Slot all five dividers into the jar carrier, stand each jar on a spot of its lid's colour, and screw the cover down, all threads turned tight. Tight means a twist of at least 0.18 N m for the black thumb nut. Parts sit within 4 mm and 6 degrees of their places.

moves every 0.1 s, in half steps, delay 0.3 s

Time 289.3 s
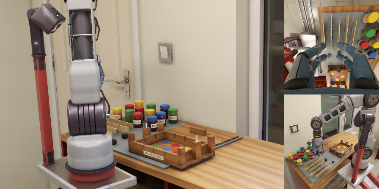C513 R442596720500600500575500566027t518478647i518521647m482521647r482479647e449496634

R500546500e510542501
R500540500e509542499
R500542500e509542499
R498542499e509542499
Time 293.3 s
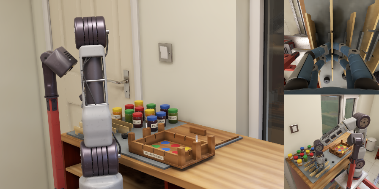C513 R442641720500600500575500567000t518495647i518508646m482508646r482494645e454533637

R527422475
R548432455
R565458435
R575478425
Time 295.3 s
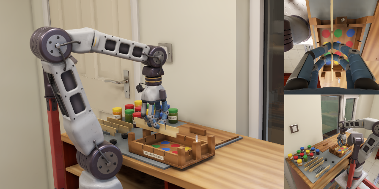C513 R507621656499600501573500568000t518495646i518508646m482507646r482494645e427538608

R511520493
hold
R500504500
hold
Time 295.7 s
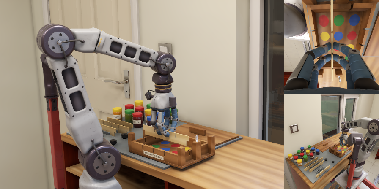C513 R514626650499600501573500568000t518495646i518508646m482507646r482494645e429536615

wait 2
R500502500
R496506499501498503500
R494508498503498503500
R496510499503498503500i500461471r500535475
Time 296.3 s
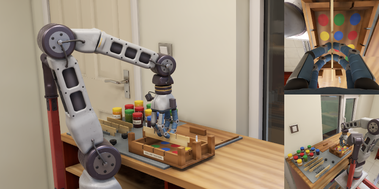C513 R514627649500600500573500568000t518495646i518508646m482507646r482494645e430536616

R498510499
R501508498
R504504495
R506504496
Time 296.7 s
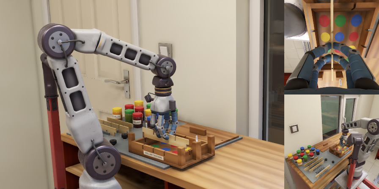C513 R513629649498600502572500569000t518495646i518508646m482507646r482494645e430536616

R503506499497500497500
R500508500
R499508502497500497500
R499508502
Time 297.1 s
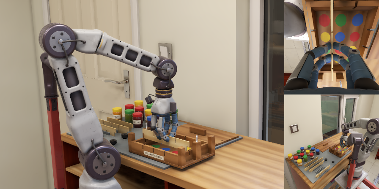C513 R514630649498600502572500569000t519495646i518508646m482507646r482494645e431536617

hold
hold
hold
R500502500
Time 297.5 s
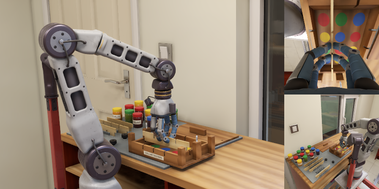C513 R513632649500600500572500569000t519495646i518508646m482507646r482494645e431536616

R500508500
R500512500
R500512500
R500508500
R501506503
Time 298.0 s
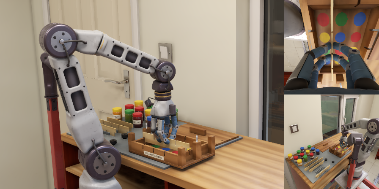C513 R513633649500600500572500569000t519495646i518508646m482507646r482494645e431536616

R503506503
R504506506
R503506503
R498504499
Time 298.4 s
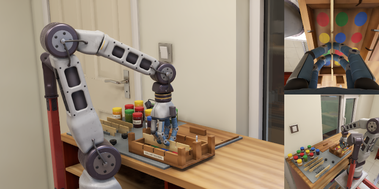C513 R514634649500600500572500569000t518495646i518508646m482507646r482494645e432536617

hold
hold
hold
R500504500
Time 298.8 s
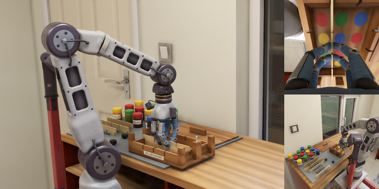C513 R514635649500600500572500569000t518495646i518508646m482507646r482494645e433535617

R500508500
R500510500
R500512500
R500512500
R500512500
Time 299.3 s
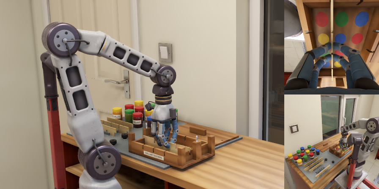C513 R514636650500600500572500569000t518495646i518508646m482507646r482494645e433535617

R500508500
R500500500
hold
hold
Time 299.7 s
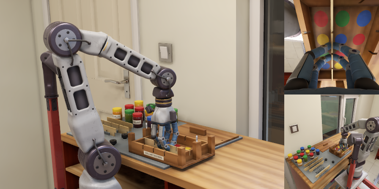C513 R514638649500600500572500569000t518495646i518508646m482507646r482494645e434535617

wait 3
Rt500528481i500463473m500464474r500533477
R500500500t500514492i500480490m500481490r500517491
R500498500t500499500i500499500m500499500r500501500
Ri500501500m500501500r500499500
hold
Rt500500499i500500499m500500499r500500499
R500498500t500499499i500500499m500500499r500500499
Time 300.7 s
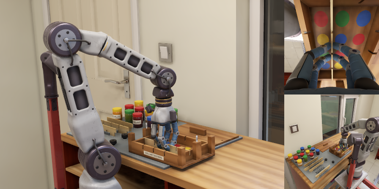C513 R514638649500600500572500569000t518493647i518509647m482509647r482492646e434535617

Rt500495500i500504500m500504500r500496500
R500492500t500489500i500509500m500509500r500490500
R497474503t500488500i500512500m500512500r500487500
R493452510i500509500m500509500
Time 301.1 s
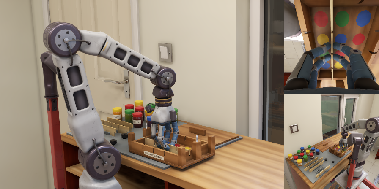C513 R514638649500600500572500569003t518491646i518511646m482510646r482491646e434535617

R479438531i500504500m500504500r500495500
R466436554r500499500
R454448571500502500500r500500501
R448466582
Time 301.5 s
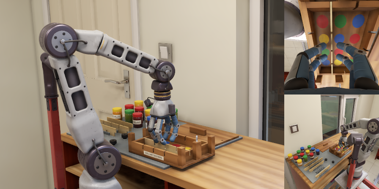C513 R513631651500600500572500569026t518479646i518522646m482521646r482479646e432536616

R445482587
R444494589
R443500591
R443506591503502503500
